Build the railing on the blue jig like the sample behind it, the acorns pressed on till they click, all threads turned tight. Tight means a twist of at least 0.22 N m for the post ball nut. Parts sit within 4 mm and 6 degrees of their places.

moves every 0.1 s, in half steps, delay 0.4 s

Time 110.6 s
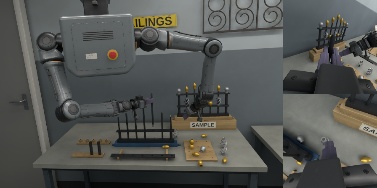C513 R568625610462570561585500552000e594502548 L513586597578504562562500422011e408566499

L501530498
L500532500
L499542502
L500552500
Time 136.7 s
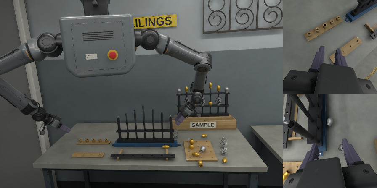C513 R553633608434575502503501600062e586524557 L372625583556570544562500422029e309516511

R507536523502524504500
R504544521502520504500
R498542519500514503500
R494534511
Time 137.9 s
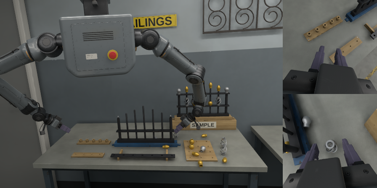C513 R554650617435571526537500593062e575540557 L372625582556570544562500422029e309516511

R486542504
R489536504
R493524505
hold
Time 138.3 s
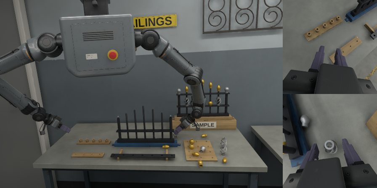C513 R553654618434571526537500593062e573542559 L372625582556570544562500422029e309516511

R500504500
hold
hold
R500500500500500500460
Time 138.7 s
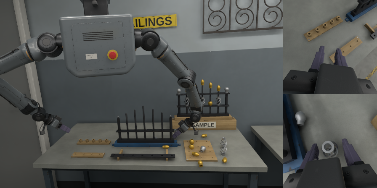C513 R551661619434571526537500593062e565547566 L372625582556570544562500422029e309516511

R501500498500500500460
R500500500500500500460
R500500500500500500460
R500500500500500500460
R500500500500500500490
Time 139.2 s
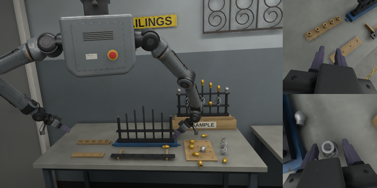C513 R551661619435571526537500593062e564547567 L372625582556570544562500422029e309516511

R500498500500500500490
R500488500500500500490
R498472499
R488450498500496500500
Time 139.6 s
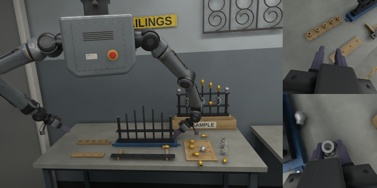C513 R551661619435571526537500593035e564547567 L372625582556570544562500422029e309516511

R474430500500490500500
R454418500502476501500
R440412496500460503500
R434414493499452502500
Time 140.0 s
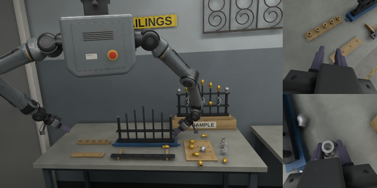C513 R551657619435571526537500593035e568546563 L372625582556570544562500422029e309516511

R435416492499448502500
R435418489499448502500
R435418492499448502500
R437418493500448500500
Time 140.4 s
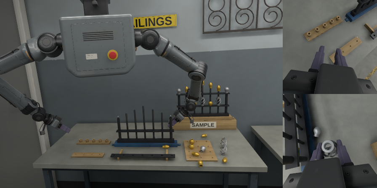C513 R540639618431571511516500599035e579535557 L372625582556570544562500422029e309516511

R437418493499448502500e486480560
R437418493499448502500e481472569
R438418494499448502500e476466575
R443420495499450502500e473466573
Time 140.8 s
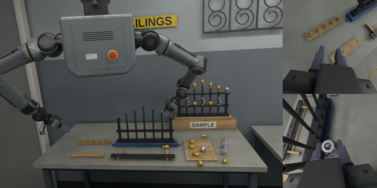C513 R528624616431571488482500598035e581528566 L372625582556570544562500422029e309516511

R444424494499452502500e468460579
R444424486500452500500e467444581
R445424482500452500500e461432581
R454436468500454500500e463438565
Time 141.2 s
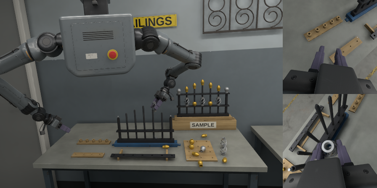C513 R513604614443571460442500582035e577522579 L372625582556570544562500422029e310516511

R462450455500460500500e471452546
R476472440498470499500e486464524
R488492432497480500500e501474506
R495508445499490502500e507486498
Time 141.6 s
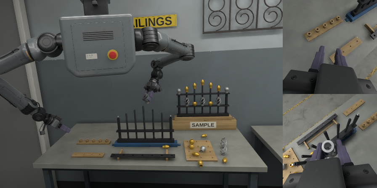C513 R501587611461571442417500556035e570510596 L372625582556570544562500422029e309516511

R497516472e503494500
R498514493
R500506500
hold
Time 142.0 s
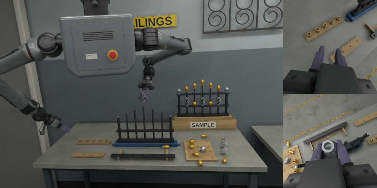C513 R497583597474571434407501538035e567502602 L372625582556570544562500422029e309516511

hold
R499506504
R498514506499500502500e490500510
R498518506e487496513
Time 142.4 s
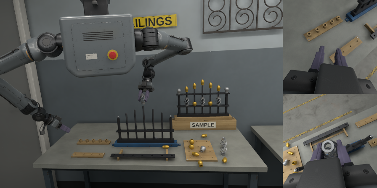C513 R497585595474571435407500538035e567501601 L372625582556570544562500422029e309516511

R499520504498500503500e488498511
R502524501
R501530498499500502500
R501552496
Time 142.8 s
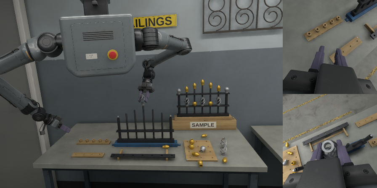C513 R496587596473570434407500537035e566501602 L372625582556570544562500422029e309516511

R501576493
R501594493500500500500
R501604498
R500604500
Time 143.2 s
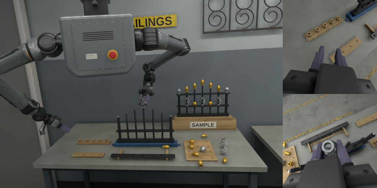C513 R496594596472569433407499537035e564502604 L372625582556570544562500422029e309516511

R500598500
R500580500
R500560500
R502538501
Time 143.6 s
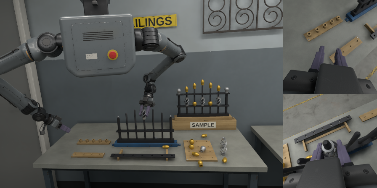C513 R497615595472568432407499537035e557513606 L372625582556570544562500422029e309516511

R500522500
R500510500
hold
hold
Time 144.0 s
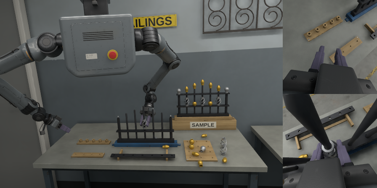C513 R497631595472569433407499537035e548523607 L372625582556570544562500422029e309516511

R500500500
hold
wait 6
R500500500500500500523
hold
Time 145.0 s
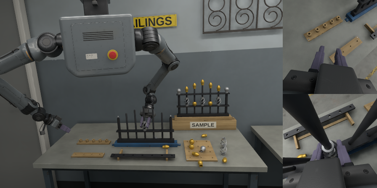C513 R497633595472569433407499538035e547525607 L372625582556570544562500422029e309516511

hold
hold
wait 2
R500496503
R506484512
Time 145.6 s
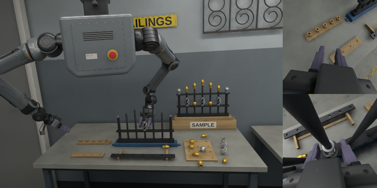C513 R497633595472569433407499538058e547525607 L372625582556570544562500422029e309516511

R510468526
R514440550501504498500
R516420566502508497500
R518414573504514495500
R522420566506522492500
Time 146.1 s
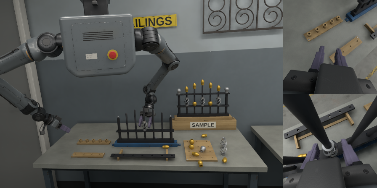C513 R497631596472569433407499537058e547524607 L372625582556570544562500422029e309516511

R543436542507526491500
R568454514506526492500
R591472485508530493500
R600486470508532493500
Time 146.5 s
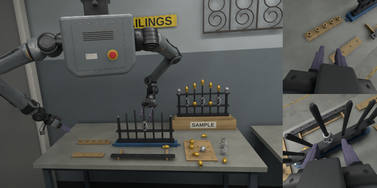C513 R500616609470571436410500543058e552514609 L372625583556570544562500422029e309516511

R608496458507534495500
R604500455505536497500
R604502452504536498500
R604500455506534499500
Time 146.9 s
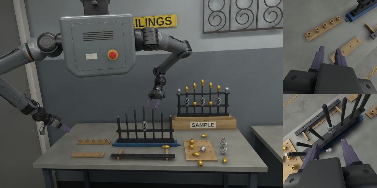C513 R514605614462577448421503561058e569505598 L372625583556570544562500422029e309516511

R604500455504534501500
R603502454502536501500
R601508453500536503500
R597520449502534504500
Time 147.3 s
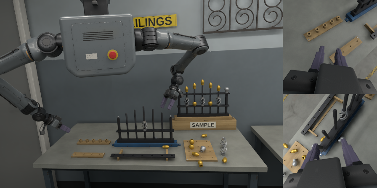C513 R537604604453580463440502580058e587499575 L372625582556570544562500422029e309516511

R586540446501534506500
R569558445499534507500
R543570452499532507500
R521574461499528507500
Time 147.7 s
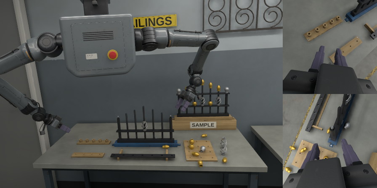C513 R560605594444580479464500593058e594493557 L372625582556570544562500422029e309516511

R506572467499524507500
R498568473501520506500
R495564478501518506500e482564529
R493562479499516507500
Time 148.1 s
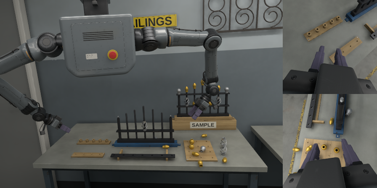C513 R576616583436577494488499599058e594494553 L372625582556570544562500422029e309516511

R491570480501512506500
R488584473500510503500
R483574479500508503500
R486550492
